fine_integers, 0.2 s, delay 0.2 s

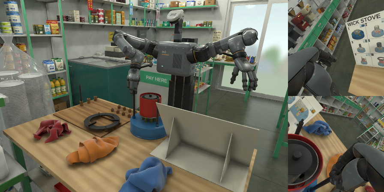R 596 6 241, 5 0 -100, 92 39 5, 0, tips 16 39 122, 23 47 122, 6 58 124, -14 43 56. L 399 522 332, 0 0 -100, -70 -71 0, 96, tips 17 13 122, 29 -106 123, 6 -107 125, -18 -107 121. Camera 1417 636 579, -78 -53 -33, -57 82 2
59636,621,24081,17115,25874,481,0,1602,3934,12211,2350,4675,12196,560,5813,12438,-1358,4301,5627,39922,52214,33220,-29026,11922,6,9600,1685,1264,12196,2906,-10598,12349,560,-10690,12459,-1799,-10702,12099

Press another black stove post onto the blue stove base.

59523,640,23083,17122,25892,475,0,1882,6504,10961,2254,3817,11795,560,3960,11410,-1338,4311,5629,39887,52225,33229,-29026,11922,0,9600,1684,1264,12196,2906,-10598,12349,560,-10690,12459,-1799,-10702,12099
